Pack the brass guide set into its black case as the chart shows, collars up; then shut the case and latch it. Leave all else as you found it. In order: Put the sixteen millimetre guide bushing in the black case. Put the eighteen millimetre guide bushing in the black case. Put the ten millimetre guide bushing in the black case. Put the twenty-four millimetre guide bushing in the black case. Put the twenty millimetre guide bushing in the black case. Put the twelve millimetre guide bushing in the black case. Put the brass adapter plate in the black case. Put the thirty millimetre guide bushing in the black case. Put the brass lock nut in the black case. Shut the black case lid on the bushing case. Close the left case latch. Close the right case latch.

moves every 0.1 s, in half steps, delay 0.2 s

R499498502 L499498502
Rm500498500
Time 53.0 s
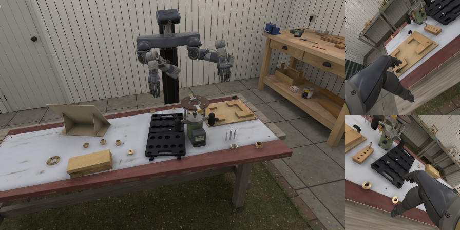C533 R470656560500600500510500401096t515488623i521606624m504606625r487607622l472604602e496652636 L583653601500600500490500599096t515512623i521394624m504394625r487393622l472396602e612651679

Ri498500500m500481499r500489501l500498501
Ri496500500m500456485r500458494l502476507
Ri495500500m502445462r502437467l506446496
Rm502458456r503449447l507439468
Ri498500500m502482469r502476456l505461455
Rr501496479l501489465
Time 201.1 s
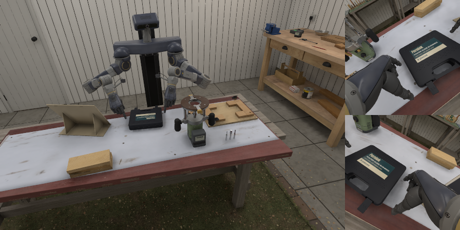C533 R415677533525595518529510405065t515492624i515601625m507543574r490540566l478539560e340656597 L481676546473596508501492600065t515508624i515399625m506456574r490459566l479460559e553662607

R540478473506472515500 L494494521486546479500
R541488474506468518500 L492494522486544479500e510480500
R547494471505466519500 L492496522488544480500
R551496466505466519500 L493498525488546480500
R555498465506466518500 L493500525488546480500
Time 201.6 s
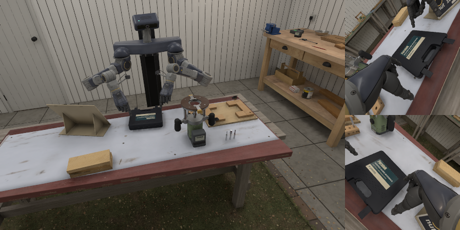C533 R424670526508596527547520414065t515492624i515601625m507543574r490540566l478539560e351643581 L480673551495600504538499592065t515508624i515399625m506456574r490459566l479460559e555657606

R553500466506466518500 L493500525486544479500
R549500468505466519500 L493500525486544479500
R545500470505466519500 L493500525488546480500e507484501
R543502473505468517500 L494500523488546480500
R537502476506472515500 L495500522486544479500
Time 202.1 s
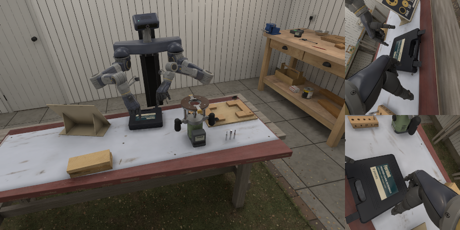C533 R437669516482593531568535435065t515492624i515601625m507543574r490540566l478539560e374634567 L479673557514599490573497568065t515508624i515399625m506456574r490459566l479460559e557654606

R532504480504476514500 L494502521486544479500
R528506482502480510500 L495504519488542480500
R523510485501490506500 L494510523493528489500
R517512488 L493516525498510496500
R509508495 L496512517
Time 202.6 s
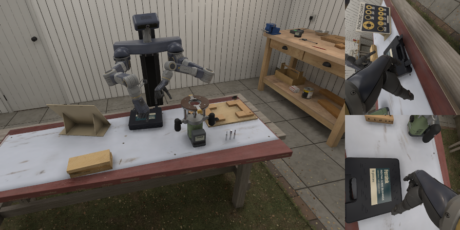C533 R447670509462588529576547456065t515492624i515601625m507543574r490540566l478539560e398627563 L478674561524592470593486534065t515508624i515399625m506456574r490459566l479460559e558650606

L498504509500500500500
hold
hold
R497500503
hold
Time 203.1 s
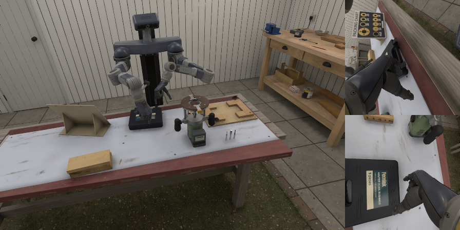C533 R449672507461588528576548456065t515492624i515601625m507543574r490540566l478539560e404627563 L477676565524592468595485529065t515508624i515399625m506456574r490459566l479460559e558652607

L497500500
hold
hold
hold
R499520504500498500500 L499520502e502508507
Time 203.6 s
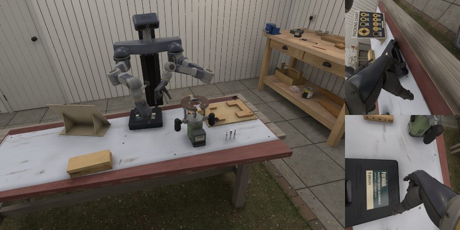C533 R449672507461588528576548456065t515492624i515601625m507543574r490540566l478539560e403627563 L477677564524592468595485529065t515508624i515399625m506456574r490459566l479460559e558652607

R498542506 L497542500e506522515
R496548505 L498548499
R496538505 L498544499
R496524507 L498532499
R498510512 L500518497
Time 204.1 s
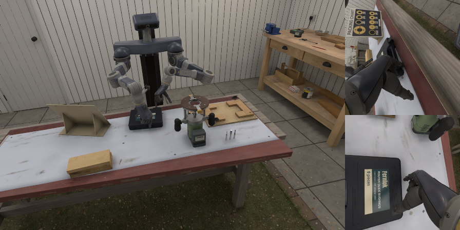C533 R449681508460587528576548457065t515492624i515601625m507543574r490540566l478539560e401633563 L477686564524592468594485529065t515508624i515399625m506456574r490459566l479460559e558657610

R500502516503500500500 L499508489496500499500
R501500521506500499500e496496499 L498506483493500499500
R501500524507500501500 L498504480490500500500i500499500
R503500525507500501500 L498502477488498498500
R504502527507498501500i505497502 L499502476491498498500
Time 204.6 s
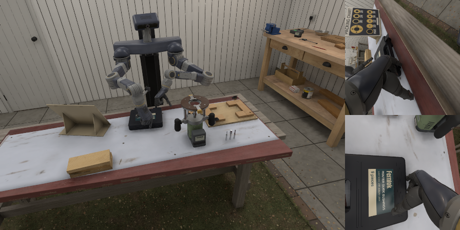C533 R449683511461587530576549457066t515492624i512603624m507543574r490540566l478539560e399634563 L476689562524591465595486529064t515508624i518401626m506456574r490459566l479460559e558659611

R504502527507496501500i507494503 L501502477493496499500i495495498
Li493492497
R505504522507492501500i509488505 Li491489496
Ri509486505 L505504484495492496500i489488495
Ri510485506 Li488487495
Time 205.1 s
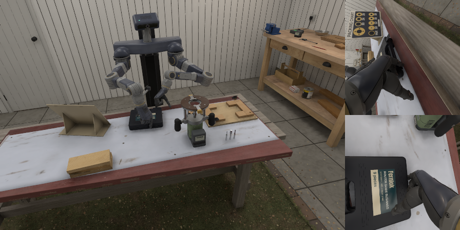C533 R449682512461586533574550456069t515492624i510609622m507543574r490540566l478539560e398633563 L475689559522589461596488527062t515508624i523406628m506456574r490459566l479460559e558660611

Ri511483506 Li487486494
Ri512481507 Li486485493
R503504515506490499500i512479507 L504502488498490499500i485485493
R502504504500490500500i513478507 L506500499504490498500i484485492
R501502493497490500500i513478506 L504496511507490498500i484486492
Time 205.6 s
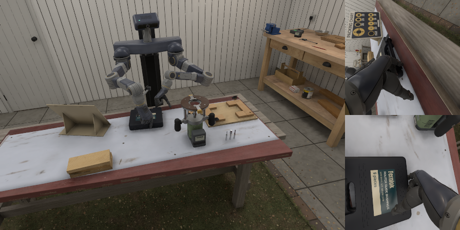C533 R449683512461586533574550455069t515492624i510608622m507543574r490540566l478539560e398634563 L476689560522589461596488526063t515508624i521403627m506456574r490459566l479460559e558660612

R497500487496490499500i510480505 L505492517506492499500i485491493
R497498485496492499500 L504490521504494501500i486494494
R498496483i503492502 L504492524502494501500
R497486485i500499500 L498484524i494498498
R497464497i495510498 L492452516i502504502e496468476
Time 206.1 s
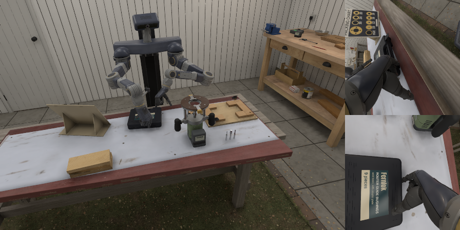C533 R449683507461588528576548456058t515492624i523587629m507543574r490540566l478539560e400633563 L477689564524591467595485528068t515508624i510393622m506456574r490459566l479460559e559659612

R482448506i493515497 L469432503i504506503e480448445
R445452504i494515496 L425444491i505506503e440450412
R414468497i496508497 L389468484e412458400
R403486493 L374488480
R410496494 L383498479
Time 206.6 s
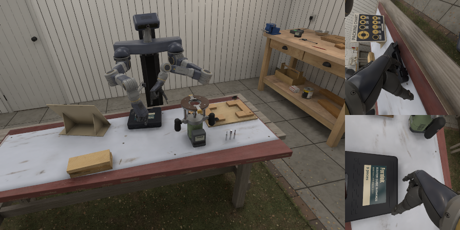C533 R441673506460588527576548457064t515492624i517599626m507543574r490540566l478539560e398629563 L466677565524592468595486529066t515508624i514398625m506456574r490459566l479460559e553651601

R426498496 L403498483500500500500
R450498498e473496504 L431498490
R476498501 L467500496
R496498502
hold
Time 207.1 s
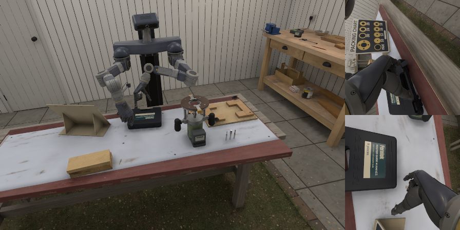C533 R422672504461588528577548457065t515492624i515601625m507543574r490540566l478539560e384629564 L440676561525592468594484529066t515508624i515398625m506456574r490459566l479460559e528645583

hold
hold
R490498512500506500500 L501498508500506500500
R481502520500510500500 L501502514499510502500
R485522519 L500522510
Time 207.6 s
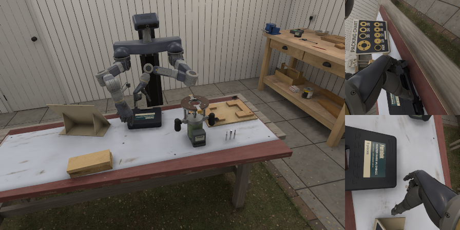C533 R421672505461588528576548456065t515492624i515601625m507543574r490540566l478539560e382629565 L440676561524592468595485527066t515508624i515398625m506456574r490459566l479460559e527645583

R495540509500502500500 L500542503500502500500
R501544506 L501550498e506520508
R501538506 L503544497
R501524508 L503532497
R500510510 L501518496
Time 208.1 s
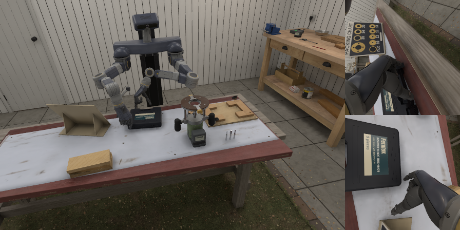C533 R419681507462588530574548453065t515492624i515601625m507543574r490540566l478539560e377634566 L440685562523592467596485525066t515508624i515398625m506456574r490459566l479460559e529649585

R500502516503500500500 L500510490496500499500
R501500521506500499500 L501504486493500499500
R501500524507500501500 L502504481490500500500
R501500527509500502500 L503504477490498500500i498500500
R501502524i505495503e497498500 L503502477491498498500
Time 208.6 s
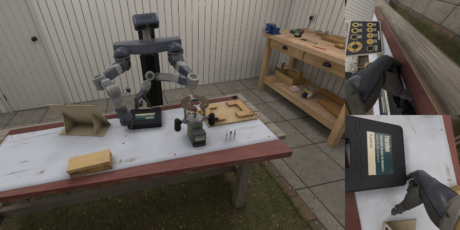C533 R419683510462587531574549454067t515492624i512604623m507543574r490540566l478539560e375637567 L440689559522591464596486524065t515508624i517399625m506456574r490459566l479460559e530652586

R501504524508496499500i506491504 L505500478493496499500i496500499
Ri508486506 L506502479493494499500i493500499
R502504520507494501500i509482507 L507502482i491499499
Ri509480508 Li489499499
Ri510478508 Li488499499
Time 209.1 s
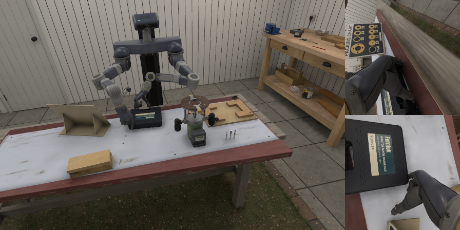C533 R419683513463586535573550453071t515492624i510612620m507543574r490540566l478539560e374636567 L440689557520589459597488522065t515508624i523399626m506456574r490459566l479460559e531652587

Ri511476508 Li487499498
Ri511475508 Li486500498
R500504513504492501500t500495499i512479507 L507500485497488497500t500504499i484496497
R499502502502492501500i513479507 L508498496503488497500i483496497
R501502493496490502500 L508496506507488498500i482497497
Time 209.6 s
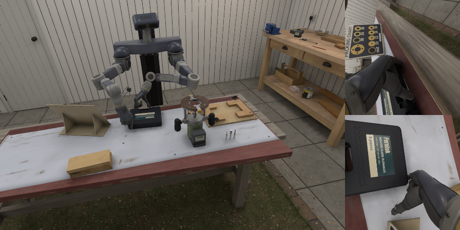C533 R419683512463586535573550453069t515492624i510608622m507543574r490540566l478539560e374636567 L439689558520589459597488521066t515508624i523398625m506456574r490459566l479460559e531652587

R501500486494492501500t501499500i510487504 L506494512508490499500i482500497
R500498484497494500500i507492502 L503492518506490499500i484502498
R501498480i505497501 L502492523502492501500
R502488481i502501500 L501484521i493502499
R502456491i494511497 L501458514i501501501e496478492
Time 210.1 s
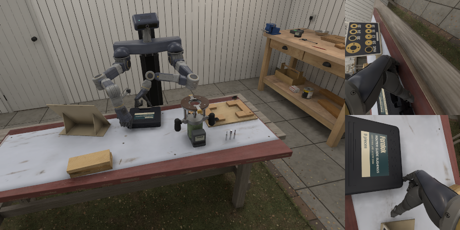C533 R419683507462588530574548453065t515488623i524591628m507543574r490540566l478539560e376636566 L440689562522591466596485523072t515512623i510393622m506456574r490459566l479460559e530652586

R500424503i492513496 L511434509i504501501e503460490
R499400520i493511496 L544426513i505501501
R499396533i496507497e491448505 L579438518
R500414538e482456509 L606462522
R499442533 L619482522
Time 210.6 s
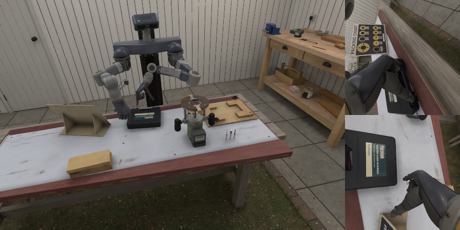C533 R419666507462588530574548454070t515488623i517601625m507543574r490540566l478539560e379628565 L447675566522592466596486525070t515512623i514397624m506456574r490459566l479460559e533646586

R500472518 L619490522
R499490507500500500500 L609490522
L589492518501500498500
R499500502 L562496512
L531498507
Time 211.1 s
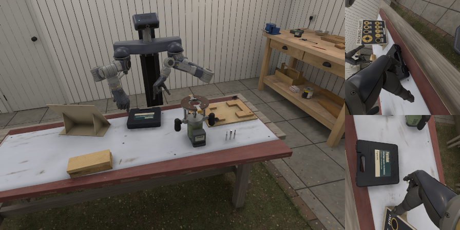C533 R419655513462588530574548453070t515488623i516601625m507544574r490540566l478539560e376622567 L477670571522592466596486525070t515512623i515398625m506456574r490459566l479460559e557650605

hold
hold
hold
hold
hold
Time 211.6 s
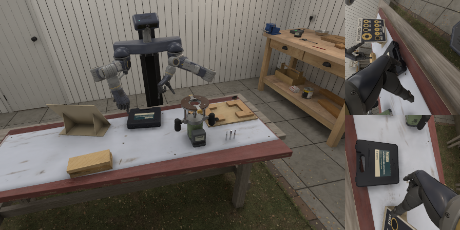C533 R419655513462588530574548453070t515488623i516601625m507544574r490540566l478539560e376622567 L482670572522592467596486525070t515512623i515398625m506456574r490459566l479460559e562652613

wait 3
L502498501
hold
hold
L499500502
hold
hold
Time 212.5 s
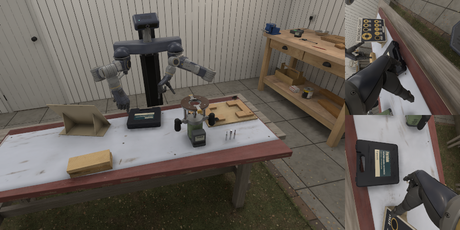C533 R419655513462588530574548453070t515488623i516601625m507544574r490540566l478539560e376622567 L483670572522592467596486525070t515512623i515398625m506456574r490459566l479460559e562652613

hold
hold
hold
hold
hold
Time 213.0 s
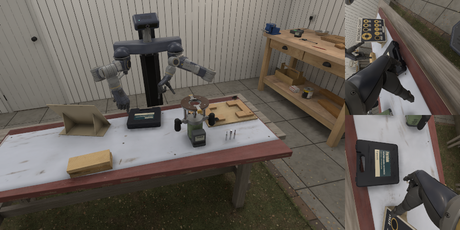C533 R419655513462588530574548453070t515488623i516601625m507544574r490540566l478539560e376622567 L483670572522592467596486525070t515512623i515398625m506456574r490459566l479460559e562652613

hold
hold
hold
hold
hold
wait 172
done
